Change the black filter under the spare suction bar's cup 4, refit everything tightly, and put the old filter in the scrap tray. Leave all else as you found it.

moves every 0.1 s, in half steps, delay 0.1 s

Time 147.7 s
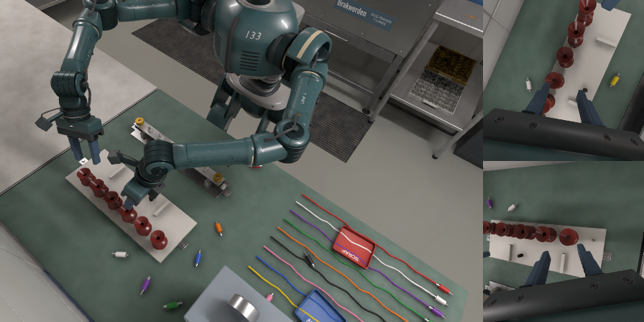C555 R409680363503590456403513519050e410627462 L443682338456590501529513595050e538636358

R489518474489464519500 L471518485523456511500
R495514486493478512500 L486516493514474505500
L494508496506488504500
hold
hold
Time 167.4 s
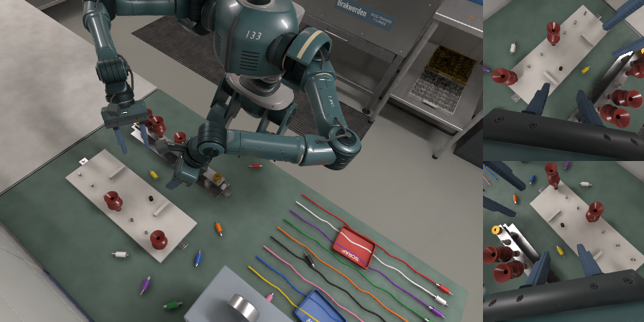C555 R442673369518587455407501465050e409624464 L469675348451587506511499599050e569635353

R464524412498510502500 L476522407498492502500
R466524413498510502500 L476524409498492500500
R468524421498508500500 L478526415498490500500
R471524431498508500500 L480526425498492502500
R478524451498506502500 L485524445498494502500
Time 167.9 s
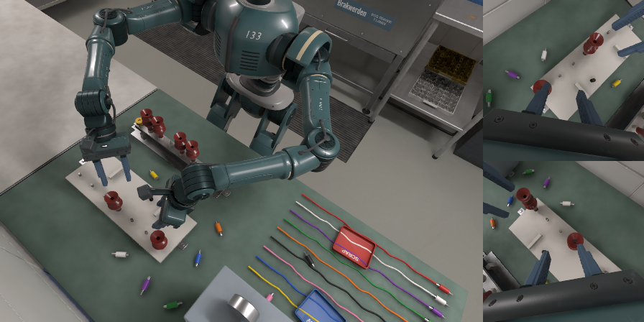C555 R433679346516587453404502472050e423631446 L462681323451587502502499600050e557638354

R487524469498504502500 L490522466500494500500
R493514484 L495512484
R498504496500502500500
R500500500 L500500500498500500500
hold
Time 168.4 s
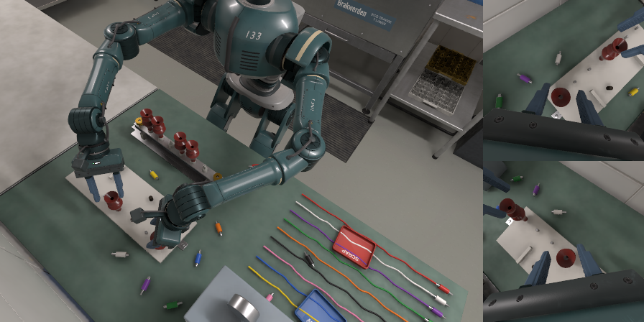C555 R431683340514587452403502474050e427633442 L460685317450587501500499600050e553639355

R500502500 L500502500
R500514500 L500514500
R498526500 L500526500
R500536500 L500536500
R500538500 L500538500
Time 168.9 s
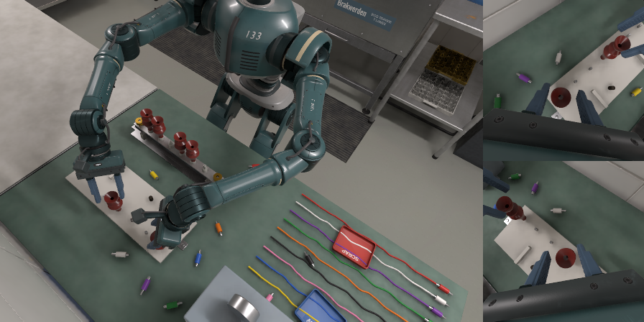C555 R431687340514587452403502475050e428636442 L460689317450587500500500600050e553641355

R500536500 L500534500
R498528500 L500530500
R500518500 L500518500
hold
hold
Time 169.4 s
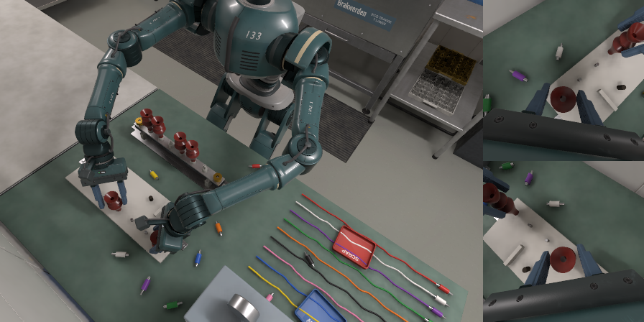C555 R431694340514587452403502475050e428639441 L460696317450587500500500600050e553644355

R500498500500500500460 L502500500500500500460
R500498500500500500460 L500500500500500500460
R500500500500500500460 L500500500500500500460
R500500500500500500462 L500500500500500500460
hold
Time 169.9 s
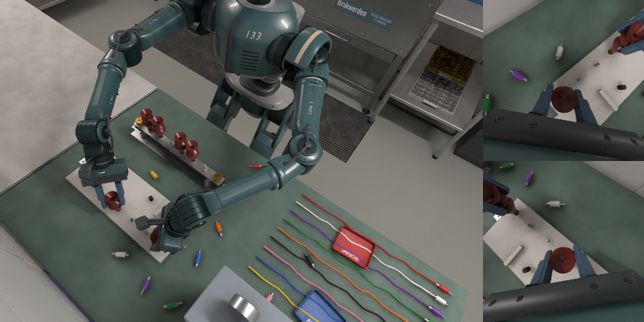C555 R431694340514587452403502475029e428639441 L460696317450587500500500600030e553644355

hold
hold
hold
hold
hold
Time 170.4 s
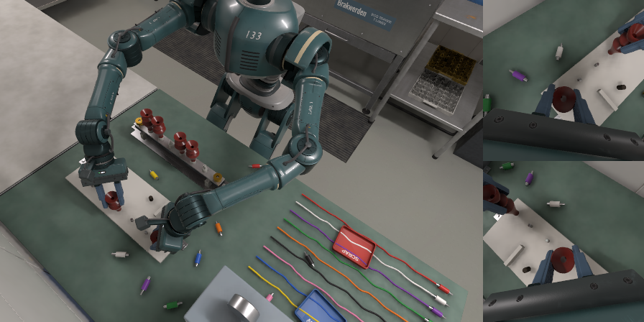C555 R431694340514587452403502475034e428639441 L460696317450587500500500600033e553644355

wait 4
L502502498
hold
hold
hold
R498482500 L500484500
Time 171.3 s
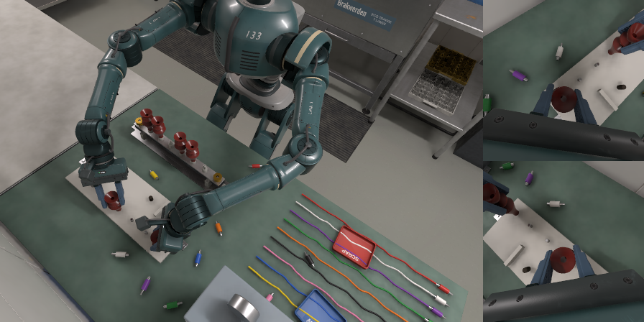C555 R431694340514587452403502475036e428639441 L461696317450587500500499600036e553644355

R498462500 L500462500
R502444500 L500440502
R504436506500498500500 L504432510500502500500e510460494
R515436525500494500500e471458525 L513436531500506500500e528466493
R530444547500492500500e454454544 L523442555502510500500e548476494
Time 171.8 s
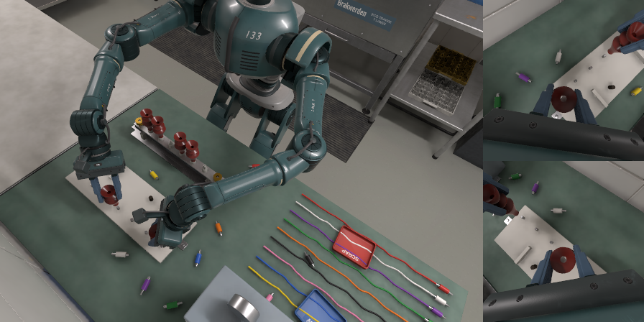C555 R432681341515587452404502473036e425631444 L461683318450587500501500600037e557637354

R541456566500492500500 L531454573500510500500
R550466576500490500500 L538466584500510500500
R552474582502490498500 L540476590502510500500
R554482584502490498500 L540480590502508500500
R554486586502490500500 L540484592502508500500
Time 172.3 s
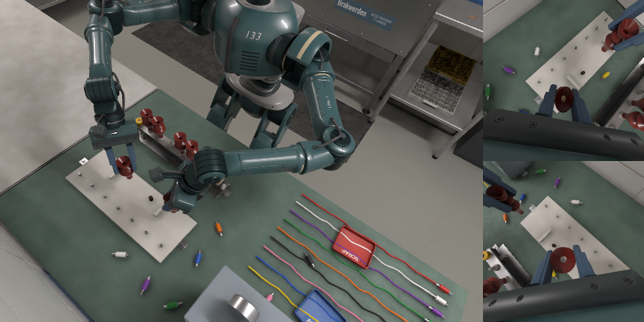C555 R443671360518587454406501466036e412622460 L471673339451587505509500600023e573633353

R554488586502492500500 L540486592502510500500
R554490586502492498500 L540490594502510500500
R554492584500490498500e482480547 L540492592502510500500e540490508
R550496580500490500500 L538496588500508500500
R545502572502492500500 L534502579500508500500
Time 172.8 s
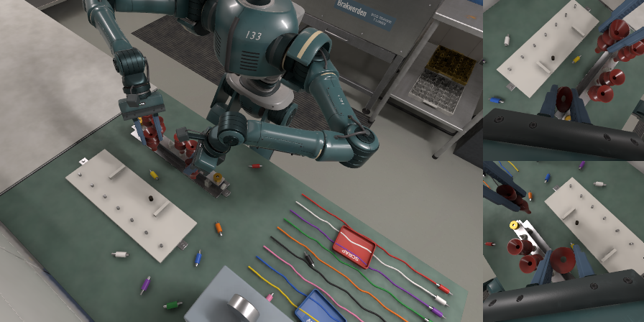C555 R457668383521587455409500458036e406617474 L483670364451587509517499598022e586632356

R534512552502492500500 L525512559502508500500
R524520533 L516520537502506500500
R511530518500496500500 L509528518
R502532506 L502532506
R500520500 L500522500
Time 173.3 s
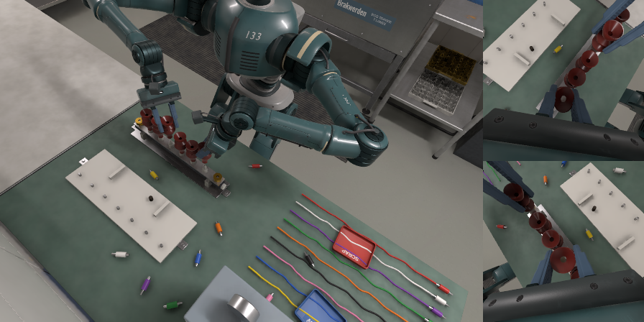C555 R464673394523587456411500454036e404619477 L488675376451587512522499598027e589634357

hold
hold
hold
R500508500 L498508500
R500516500 L498516500500502500500
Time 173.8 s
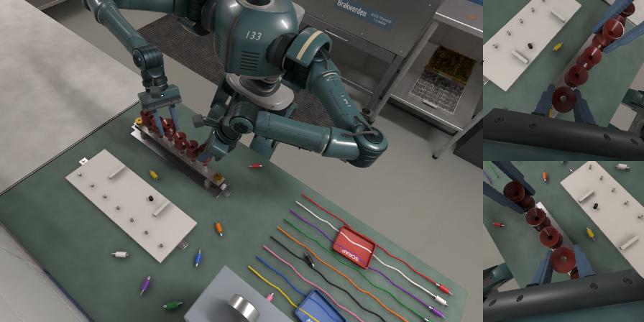C555 R464675394523587456411500454036e404619477 L488677376451587512522499598034e589635357

R500520500500500498500 L498520500
R500518500 L500518500
R500512500 L500510500
hold
hold
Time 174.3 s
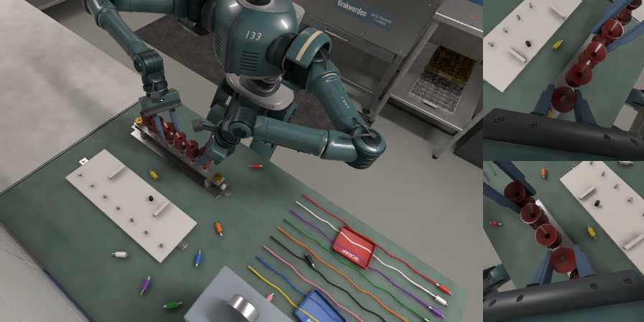C555 R464679394523587456411501454036e404622477 L488681376451586512523499597035e589636357

hold
R500506500 L500506500
R500514500 L500514500
R500520500 L498520500
R502522498 L498522500
R502532498502500500500 L496532500
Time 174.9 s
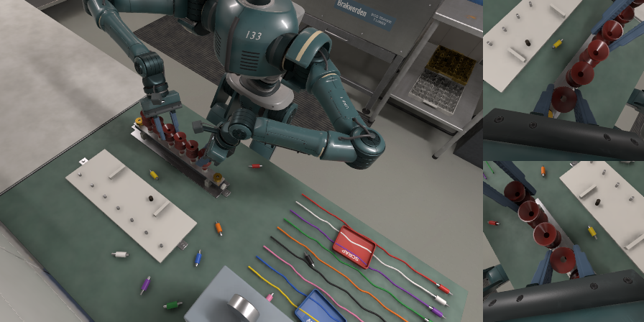C555 R464681394523587455411500454036e404623476 L488682376451586512523500597035e589637357

R502538496 L494538500502500498500
R502540496e502510492
hold
hold
hold
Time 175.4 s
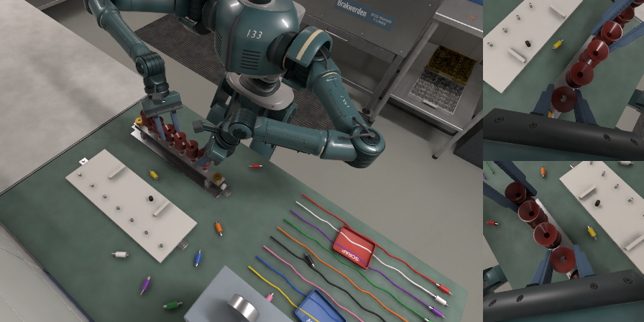C555 R464681394523586455411499454036e404622476 L487682376450586511523500597035e589637357

R500526498 L498526498
R500514500 L500514498
R500504502 L502504498
R500496502 L504498500
L504496500
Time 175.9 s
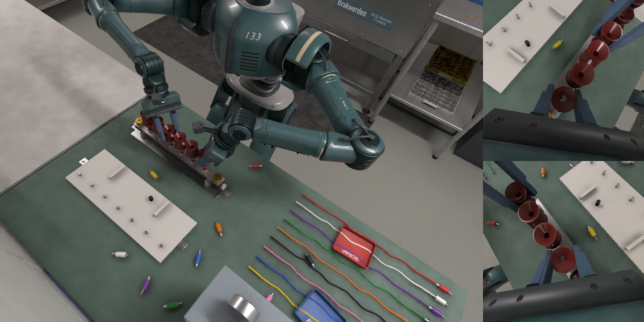C555 R464681394523587456411500454036e404622476 L487682376451586513523499597035e589637357

hold
hold
R500496504502500500514 L502496500500500498515
hold
hold
hold
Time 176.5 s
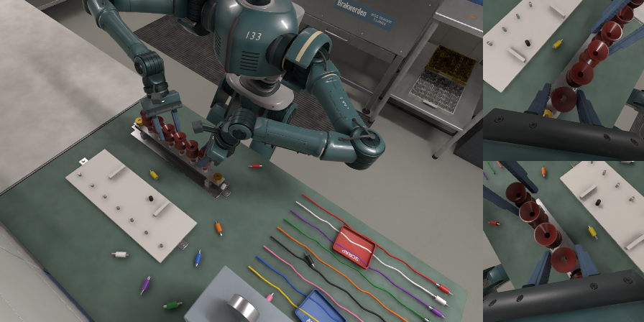C555 R464680394524587456411501454050e404622477 L488682376451586512523499597050e589637357

R500494498 L500492500
R500478500 L500474500e500482498
R498462500500502500500 L500462500
R496448502500504500500 L500456500500498500500
R491444512500508502540 L494460496500494500478
